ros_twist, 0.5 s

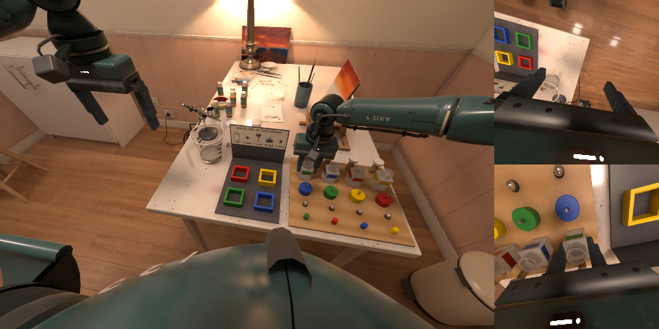R 519 -115 49, 0 0 -100, 2 100 0, 37. L 390 314 270, 0 0 -100, 0 100 0, 110. Base. Camera 107 13 493, 66 11 -74, 16 -99 0

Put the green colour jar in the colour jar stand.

right_twist: {linear: {x: -0.017, y: 0.027, z: 0.093}, angular: {x: 0.00, y: 0.00, z: 0.00}}
right_gripper: {position: 0.032}
left_twist: {linear: {x: 0.000, y: 0.000, z: 0.000}, angular: {x: 0.00, y: 0.00, z: 0.00}}
left_gripper: {position: 0.110}
cmd_vel: {linear: {x: 0.000, y: 0.000}, angular: {z: 0.000}}
